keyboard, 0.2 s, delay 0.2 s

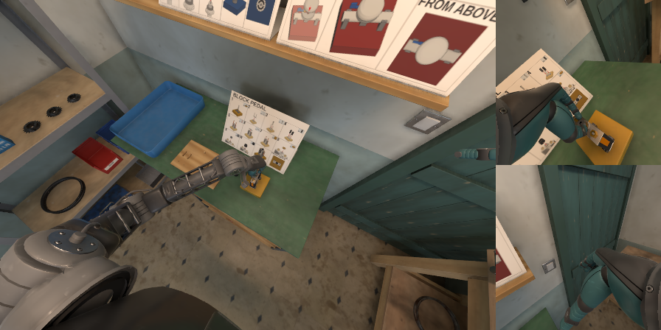R 415 234 134, 0 82 57, 100 0 -1, 96, tips 15 -12 123, 21 106 124, 4 106 125, -13 107 122. L 40 697 300, 1 100 0, -83 0 -56, 6, tips 17 -32 123, 16 -62 125, 7 -45 63, -10 -43 56. Base. Head 31 64. Camera 846, 0 90 44, 100 0 0

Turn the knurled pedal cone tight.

L> a1 f1 x1
